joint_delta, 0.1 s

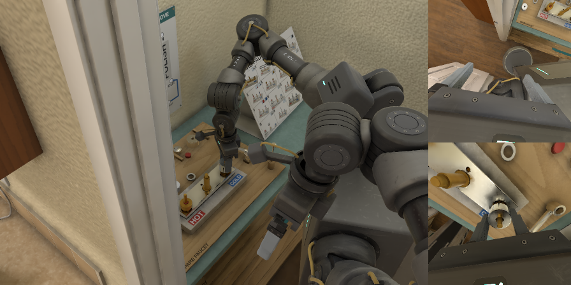R joints 103 46 -119 132 -70 -6 143, 392 -302 98, 0 -1 -100, 49 -87 1, 45. L joints 14 143 67 131 -70 78 160, 196 244 554, 21 2 -98, -36 -93 -10, 110. Torso joints 754. Base. Camera 217 658 1129, 16 -70 -69, -98 -21 0

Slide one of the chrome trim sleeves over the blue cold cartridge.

R490500498496503491497491 B500500500
